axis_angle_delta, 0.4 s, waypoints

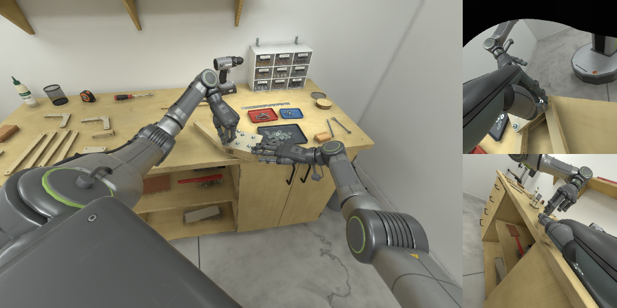R 682 244 910, -3 38 -92, -10 92 39, 27, tips 66 123 89, 30 164 123, 5 172 131, -20 166 123, -47 145 104. L 641 468 983, 0 0 -100, 14 99 0, 0, tips 18 -46 147, 29 -63 149, 7 -64 148, -12 -52 66, -26 -50 60. Camera 123 52 1545, 58 42 -70, 59 -81 0

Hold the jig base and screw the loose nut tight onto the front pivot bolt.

right position: 0.0 -0.1 -0.4; rotation: -0.98 0.19 -0.11 1.3; gripper: 1.3; thumb: 0.0 0.0 0.0; index: 0.0 0.1 -0.1; middle: -0.1 -0.9 0.8; ring: 0.0 0.0 0.0; little: 0.1 -0.1 0.0
left position: 0.0 0.0 0.0; rotation: -0.01 0.03 1.00 2.7; gripper: 0.2; thumb: 0.0 0.1 0.0; index: 0.0 -0.1 0.0; middle: 0.0 -0.1 0.0; ring: 0.0 0.1 0.0; little: 0.1 0.1 0.0
